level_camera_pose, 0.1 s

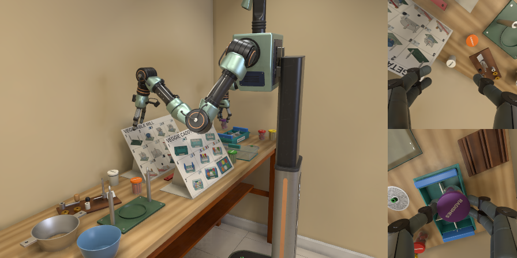R 201 495 2095, -1 100 2, -61 -2 79, 46, tips 0 -31 145, 12 32 146, -12 32 147. L -273 334 1380, -27 95 14, -6 13 -99, 71, tips 0 44 145, 12 -44 147, -12 -44 147. Base. Camera 1520, -1 26 97, 100 3 0
R550624774499600502439498579046t500500500i500500500m500500500 L432583595473595514494513401071t500500500i500500500m500500500 B500500500

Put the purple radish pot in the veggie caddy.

R550626774499600501439498579031t500530489i500475493m500475493 L432583595473595514494513401072
